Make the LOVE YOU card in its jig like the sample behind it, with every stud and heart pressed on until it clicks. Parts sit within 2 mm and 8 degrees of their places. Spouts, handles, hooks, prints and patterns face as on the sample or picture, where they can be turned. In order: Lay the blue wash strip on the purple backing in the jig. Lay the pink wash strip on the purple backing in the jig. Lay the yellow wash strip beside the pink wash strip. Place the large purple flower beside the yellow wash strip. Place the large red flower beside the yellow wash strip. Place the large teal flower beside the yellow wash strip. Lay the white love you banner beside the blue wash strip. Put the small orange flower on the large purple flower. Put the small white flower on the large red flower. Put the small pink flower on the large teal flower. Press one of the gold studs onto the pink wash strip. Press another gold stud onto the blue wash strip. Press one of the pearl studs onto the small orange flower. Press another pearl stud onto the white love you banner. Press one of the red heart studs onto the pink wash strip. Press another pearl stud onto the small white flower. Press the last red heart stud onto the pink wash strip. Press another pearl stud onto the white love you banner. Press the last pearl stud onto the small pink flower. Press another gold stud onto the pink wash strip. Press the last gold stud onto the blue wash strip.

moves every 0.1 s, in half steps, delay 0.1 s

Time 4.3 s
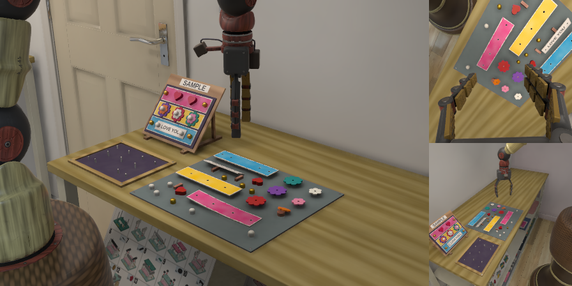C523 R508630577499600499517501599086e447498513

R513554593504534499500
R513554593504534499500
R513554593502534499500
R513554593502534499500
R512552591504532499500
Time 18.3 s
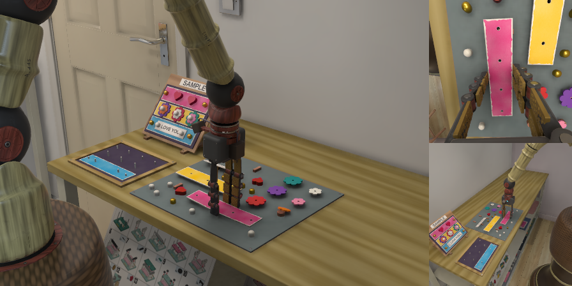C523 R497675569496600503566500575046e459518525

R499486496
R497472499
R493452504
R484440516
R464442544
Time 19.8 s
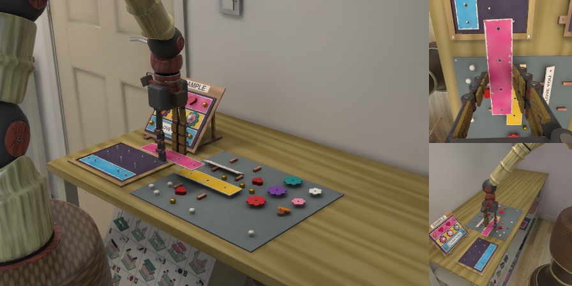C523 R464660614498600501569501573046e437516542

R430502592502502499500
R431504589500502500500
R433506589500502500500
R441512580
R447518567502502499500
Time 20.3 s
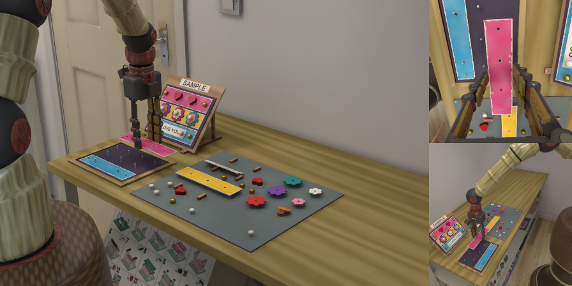C523 R447662638499600500570501572046e428526556

R458524550
R469526538
R484526520502500499500
R491522510
R496514501
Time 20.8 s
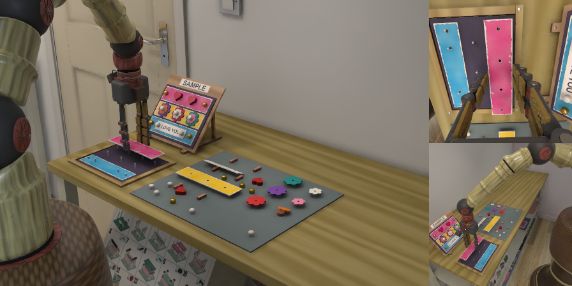C523 R438670650500600500570500571046e423537565

R497508497
hold
hold
R499496498
hold
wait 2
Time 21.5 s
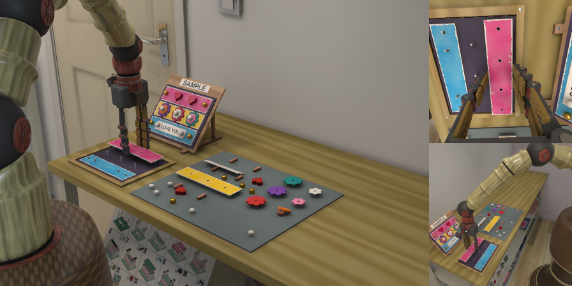C523 R438672650500600500570500571046e423538566

R499500498
R501504497
R501508496
R499508496
R497508497
R497506499
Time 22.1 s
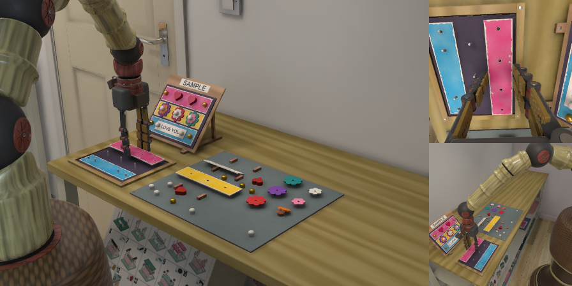C523 R439674650500600500570500571046e423539566

R499502498
hold
hold
R499496496500500500505
hold
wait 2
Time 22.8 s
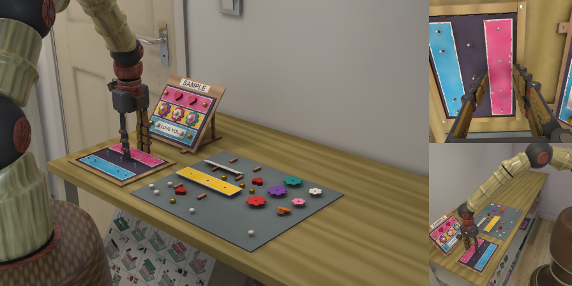C523 R438675650500600500570500571046e424540567

hold
hold
R499490498
R499482498
R501466496
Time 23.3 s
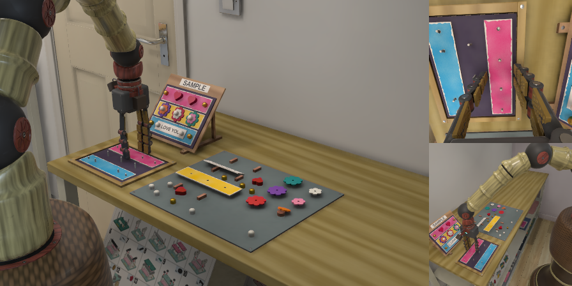C523 R438675650500600500570500571051e423540567

R503448490
R520440478
R543448458
R563464438
R576476427
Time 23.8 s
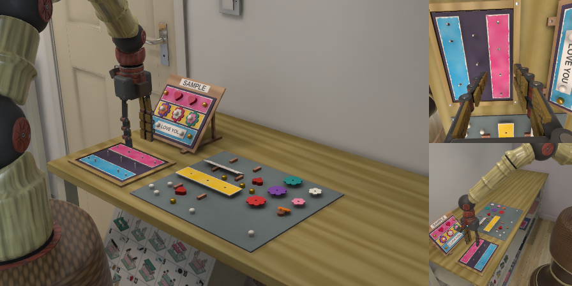C523 R443664646500600500570500571051e425532561

R580486424
R579492422
R577496423
R578496425
R578500425
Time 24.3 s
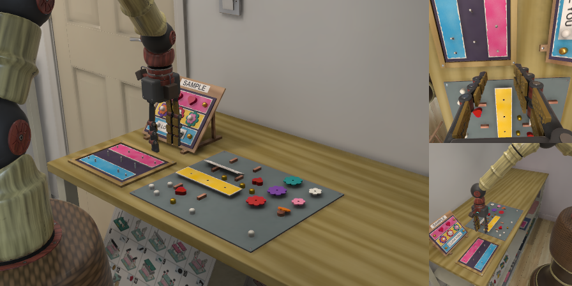C523 R463661627499600501570500571051e435523550

R576502427
R571506429
R563510436
R552514448
R539520459
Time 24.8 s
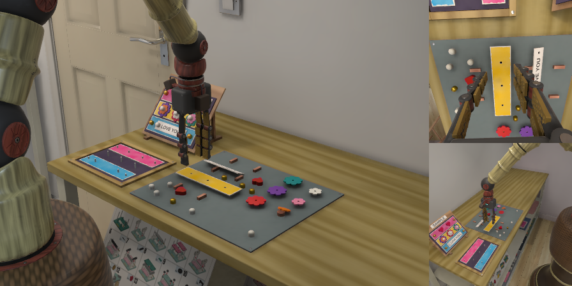C523 R482663609499600501570500571051e445520542

R526520472
R515518482
R506514492
R501508496
R499502498
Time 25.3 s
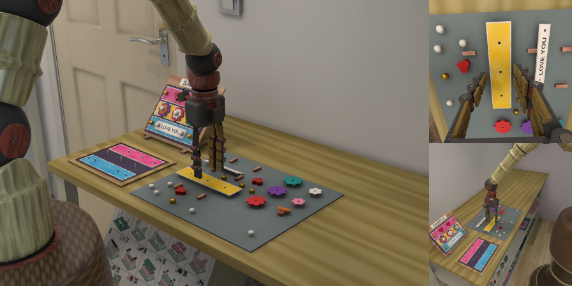C523 R488668603499600500570500571051e450522541

hold
hold
hold
R499506496
R499514496
R499520496
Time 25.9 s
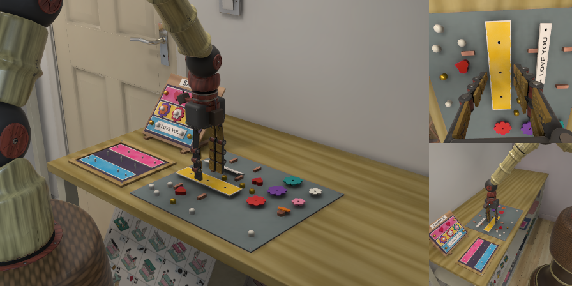C523 R489670603500600500570500571051e450523541

R500516500
hold
R497500497
hold
R497496497500500500494
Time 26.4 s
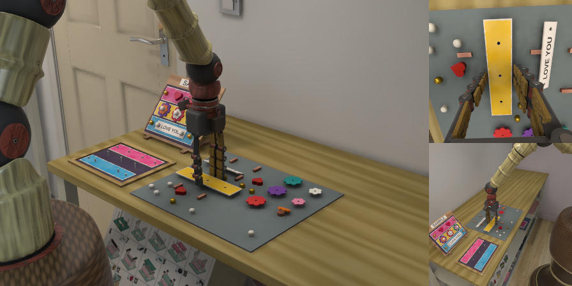C523 R489674603500600500570500571051e451525543

hold
hold
hold
hold
hold
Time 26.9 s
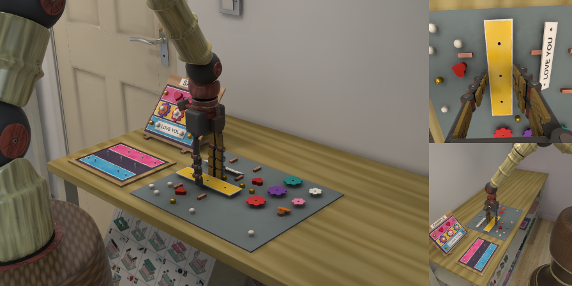C523 R488674603500600500570500571046e451525543

R499490496
R499482496
R496466499
R491450503
R472444518
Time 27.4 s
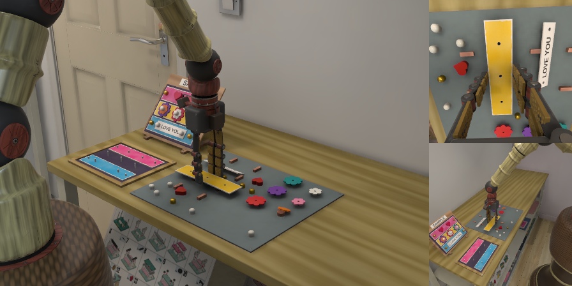C523 R488671603500600500570500571046e450523542

R444454534
R419470547
R409480557
R406488558
R406492558
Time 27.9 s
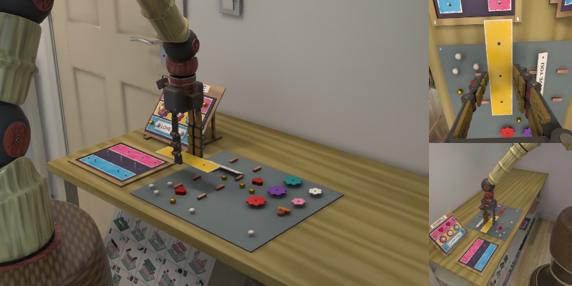C523 R474661612500600500570500571046e440519543

R405494556
R408496557
R408500557
R409504555
R414506551
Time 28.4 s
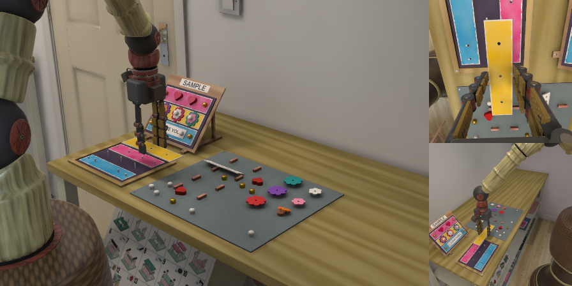C523 R447661630500600500570500571046e426523553

R423512546
R437516539
R454522526
R469524515
R482522508
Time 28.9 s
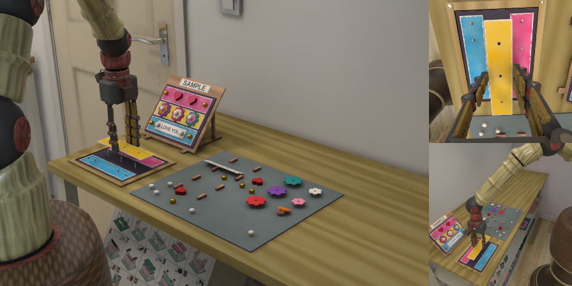C523 R432666640500600499570500571046e420528559

R492516503
R497508499
hold
hold
R499496498
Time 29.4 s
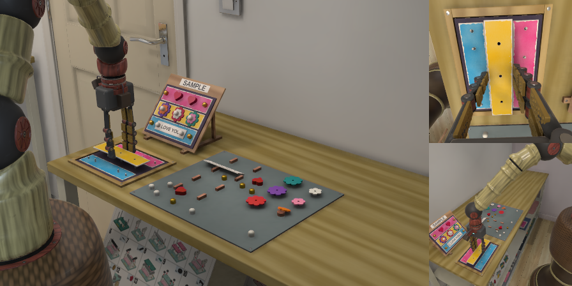C523 R430670641500600500570500571046e419531561

hold
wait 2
R499498496
R499502496
R499506496
R499508498
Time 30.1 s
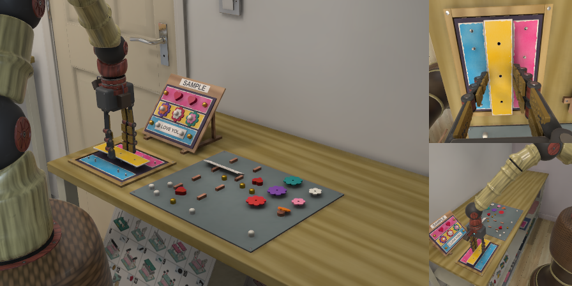C523 R430670641500600500570500571046e419532561

R499508498
R499508498
R497508499
R497508499
R499504496
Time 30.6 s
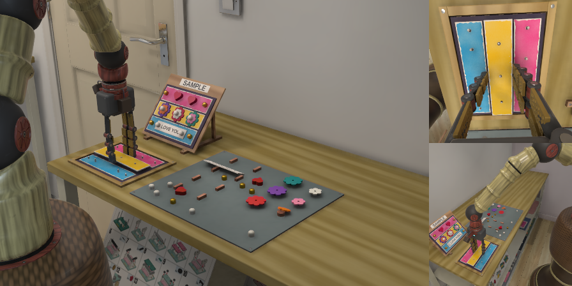C523 R430674641500600500570500571046e419534562

R499500496
hold
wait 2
R499496498500500500504
hold
hold
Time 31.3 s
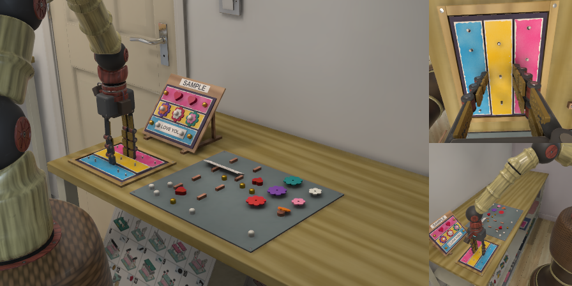C523 R429675641500600500570500571046e419534563

hold
hold
hold
R499490496
R499478496
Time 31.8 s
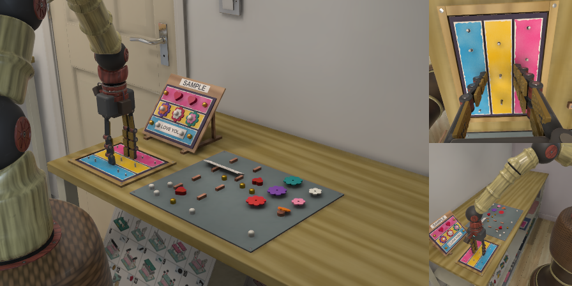C523 R430675641500600500570500571050e419534563

R502462495
R512444492
R535440479
R565450461500496500500
R590468448500492500500
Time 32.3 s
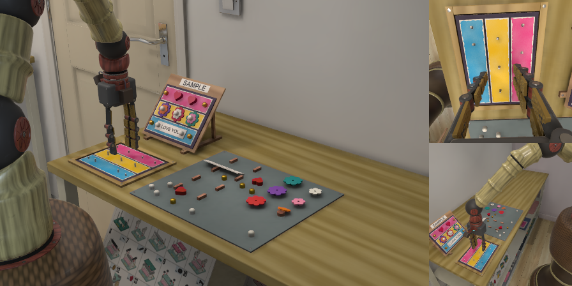C523 R433665639500600500570500571050e420528558

R601480444500490500500
R603486443499488498500
R603488441499486498500
R603488441499486498500
R604490439499486498500
